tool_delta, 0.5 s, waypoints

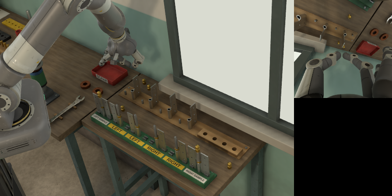R -232 1164 1563, 8 95 29, -92 -4 40, 3, tips 0 -18 173, 30 118 162, 0 9 174, -30 118 162. Camera 1365, -9 65 75, 99 14 0

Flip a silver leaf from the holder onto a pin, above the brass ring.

R498505560511484534517t500495502i500506495m500512504r500507495
